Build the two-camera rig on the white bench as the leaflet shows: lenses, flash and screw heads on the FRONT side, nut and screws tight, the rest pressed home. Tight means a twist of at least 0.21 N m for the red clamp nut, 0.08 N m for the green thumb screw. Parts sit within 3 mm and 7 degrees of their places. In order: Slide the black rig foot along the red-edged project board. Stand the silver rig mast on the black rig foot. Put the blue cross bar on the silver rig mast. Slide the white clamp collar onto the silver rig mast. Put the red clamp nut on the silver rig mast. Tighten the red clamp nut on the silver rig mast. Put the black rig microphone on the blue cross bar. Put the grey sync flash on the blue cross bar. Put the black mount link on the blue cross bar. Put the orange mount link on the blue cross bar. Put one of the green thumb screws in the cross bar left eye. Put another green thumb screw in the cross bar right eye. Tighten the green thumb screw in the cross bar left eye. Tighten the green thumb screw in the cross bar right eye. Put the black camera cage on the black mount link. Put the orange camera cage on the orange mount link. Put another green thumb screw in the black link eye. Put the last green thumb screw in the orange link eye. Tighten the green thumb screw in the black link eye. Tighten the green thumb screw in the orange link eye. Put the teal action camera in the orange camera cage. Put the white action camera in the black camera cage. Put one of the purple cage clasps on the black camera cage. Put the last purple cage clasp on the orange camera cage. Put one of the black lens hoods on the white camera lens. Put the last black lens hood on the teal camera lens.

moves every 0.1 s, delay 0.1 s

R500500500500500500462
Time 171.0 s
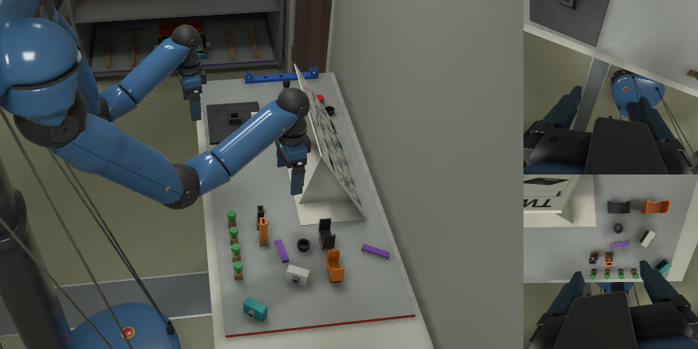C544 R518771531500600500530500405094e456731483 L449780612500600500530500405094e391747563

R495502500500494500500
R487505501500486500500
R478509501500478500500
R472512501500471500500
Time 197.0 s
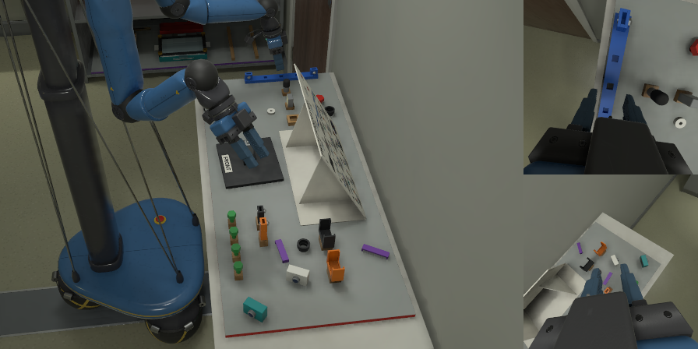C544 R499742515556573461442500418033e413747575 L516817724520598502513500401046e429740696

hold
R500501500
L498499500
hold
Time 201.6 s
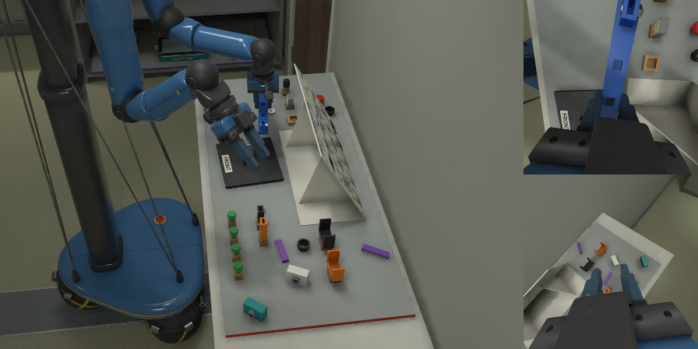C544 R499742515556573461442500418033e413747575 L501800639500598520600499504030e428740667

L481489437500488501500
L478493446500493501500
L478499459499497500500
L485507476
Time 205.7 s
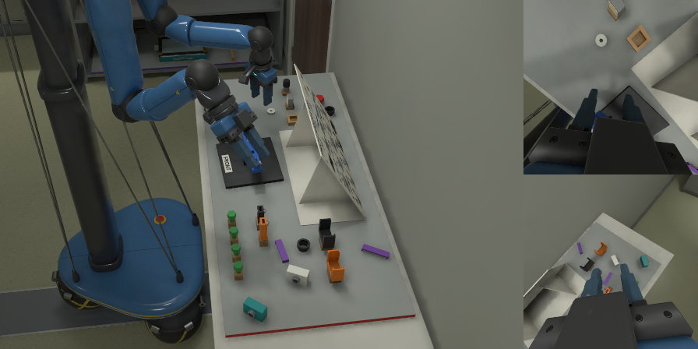C544 R499742515556573461442500418033e413747575 L501802653502600507565504424044e422743674

L515531544496535502500
L512529532498527501500
L508525519499518501500
L504514509500509500500
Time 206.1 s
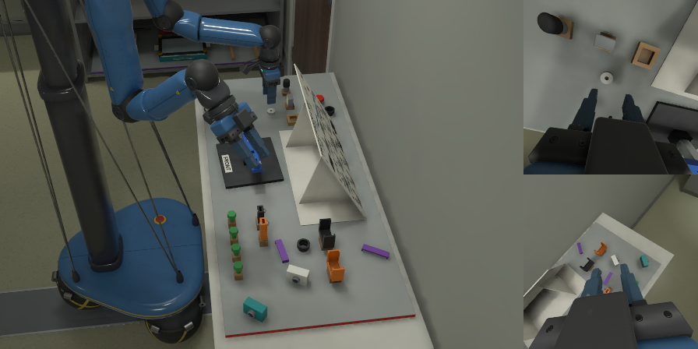C544 R499742515556573461442500418033e413747575 L507816672501600501521501402044e427742680

L500503502500503500500
hold
hold
L499514500
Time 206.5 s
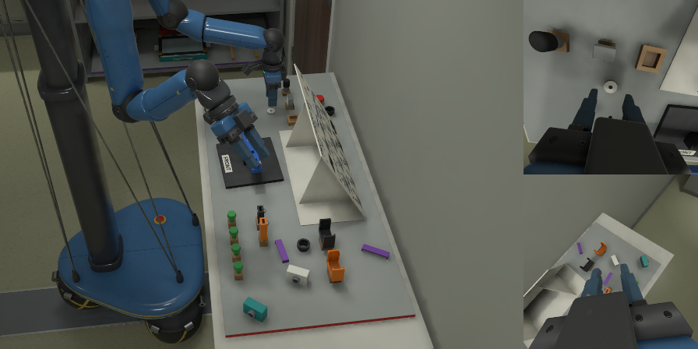C544 R499742515556573461442500418033e413747575 L508819674500600500513500401044e429741681

L499528500500499499500
L498529500
L499522500
L499511500
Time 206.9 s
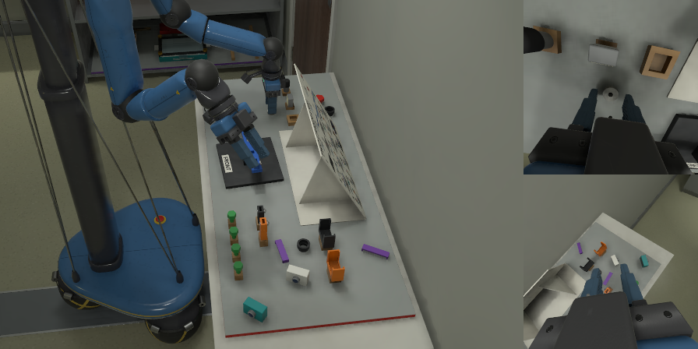C544 R499742515556573461442500418033e413747575 L508829674500600500514500401044e432740680

L498502500
L498499500
L498499500500500500472
hold
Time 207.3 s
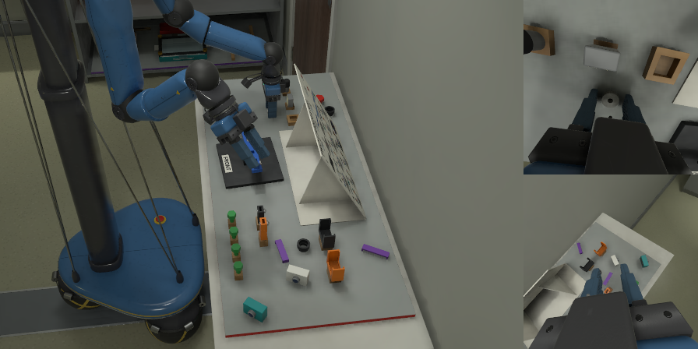C544 R499742515556573461442500418033e413747575 L508832674501600500514500401044e434739680

hold
hold
hold
hold
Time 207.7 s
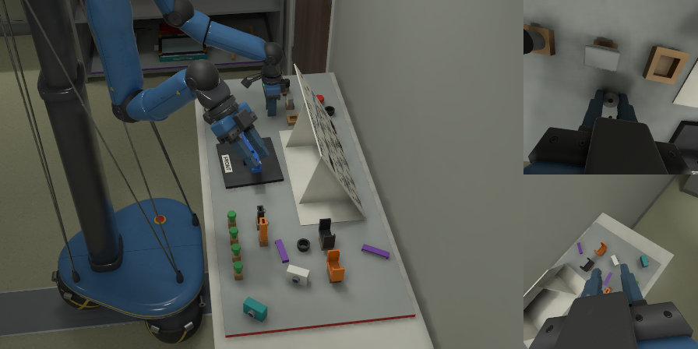C544 R499742515556573461442500418033e413747575 L508832674500600500514500401026e434739680

hold
hold
L498488498
L497475493500501500500
L493467479500504500500
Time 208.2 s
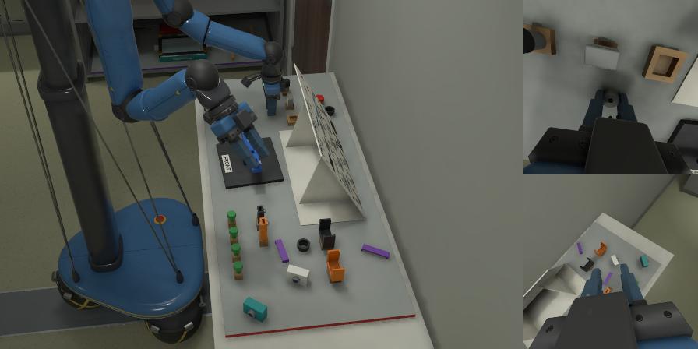C544 R499742515556573461442500418033e413747575 L508829674501600500514500401026e432740680

L489464465500507500500
L485465454500509500500
L484468448500510501500
L484471446500511501500
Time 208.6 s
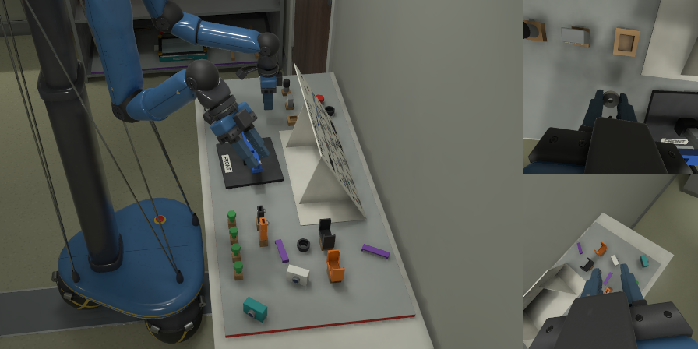C544 R499742515556573461442500418033e413747575 L504814660501600500505500400026e425742677

R499500500 L484473445500511500500
L483475444500511500500
L483477444500511501500
L483480443500512501500
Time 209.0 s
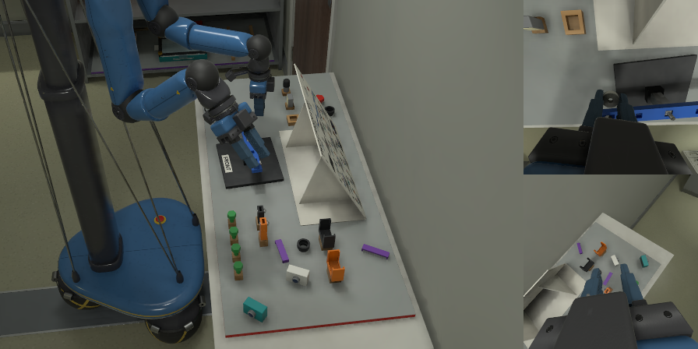C544 R499742515556573461442500418033e413747575 L498802636501600501488501401026e423742670

L484484445499512501500
L487495456499510500500
L490506469500507500500
L494513484
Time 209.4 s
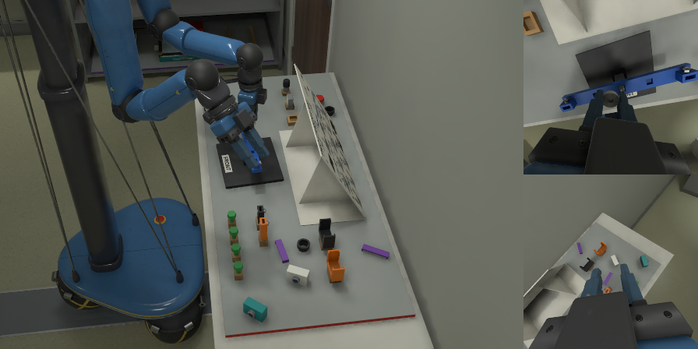C544 R499742515556573461442500418033e413747575 L492796614501600501472501404026e425740661

L498513496499501500500
L499508500
L499503501
hold
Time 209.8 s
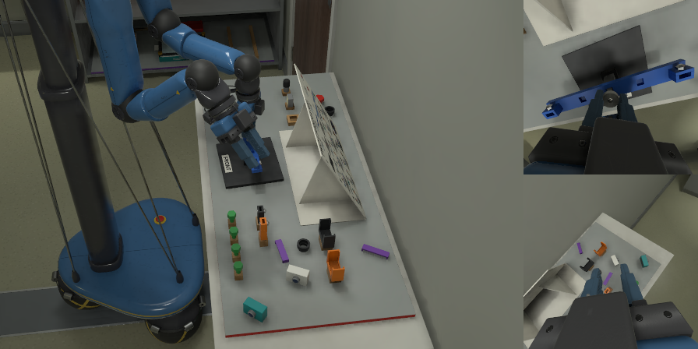C544 R499742515556573461442500418033e413747575 L490801610500600500469500405026e426739659

hold
hold
hold
hold
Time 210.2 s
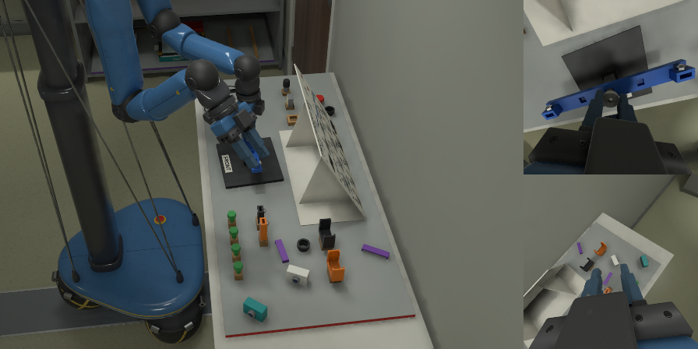C544 R499742515556573461442500418033e413747575 L490801610500600500469500405026e426739659

hold
L499501500
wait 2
L499499500
L499501500
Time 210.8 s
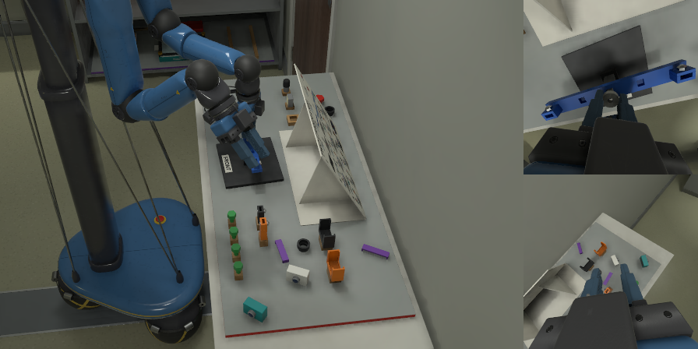C544 R499742515556573461442500418033e413747575 L490801610500600500469500405026e426739659

L498504501
L498507501500500499500
L498508501
L499509500
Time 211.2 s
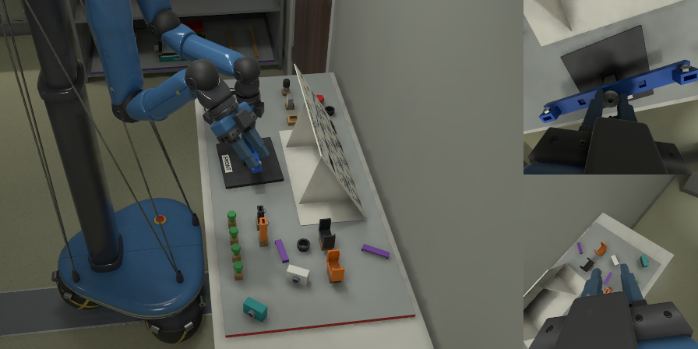C544 R499742515556573461442500418033e413747575 L490804610501600500469500405026e426739659

L499510500
L499507500
L499503500
hold
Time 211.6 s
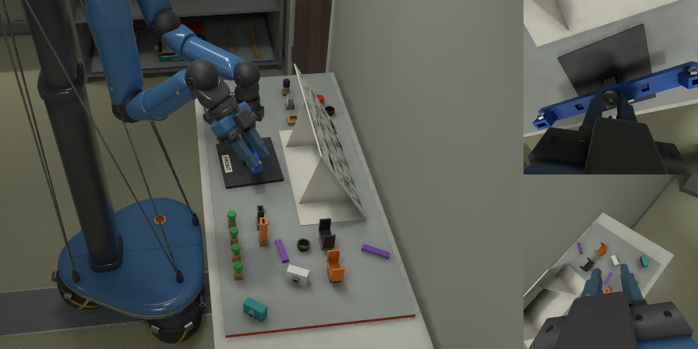C544 R499742515556573461442500418033e413747575 L490807610501600500469500405026e426739659

hold
L499501500500500500511
hold
hold
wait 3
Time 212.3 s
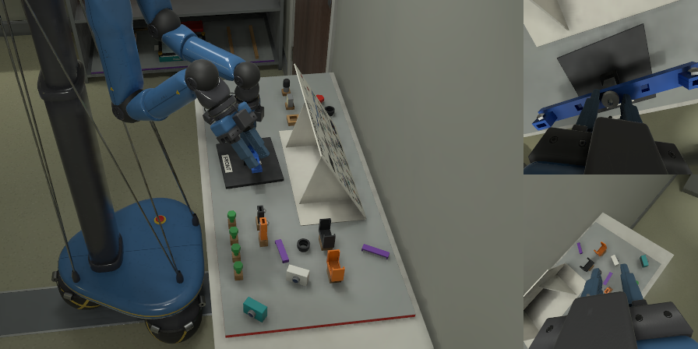C544 R499742515556573461442500418033e413747575 L490807610501600500469500405037e426739659

L499493501500499500510
L500479503500496500500
L504471515500488500500
L511470534500478500500
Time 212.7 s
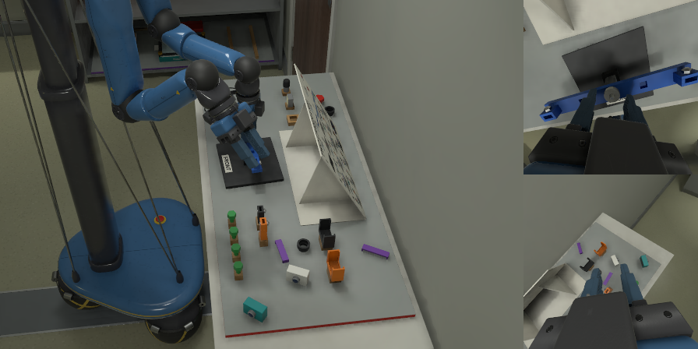C544 R499742515556573461442500418033e413747575 L491801611501600500473500404047e425739660

L517473549500472500500
L520476556500471500500
L522478559500472501500
L524480559500473501500
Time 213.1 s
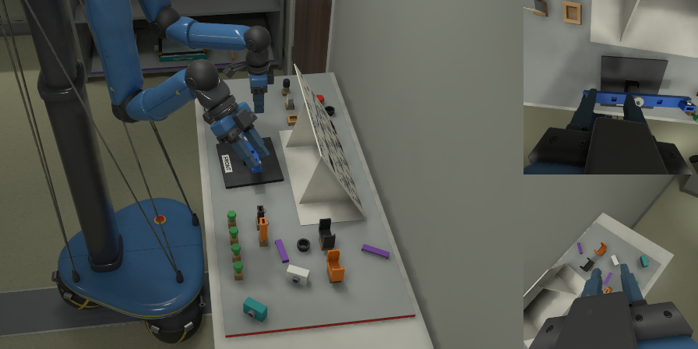C544 R499742515556573461442500418033e413747575 L499789633501600500514500401047e425741667

L526480557500475500500
L528479556501476500500
L531479555501477500500
L534479553501479500500
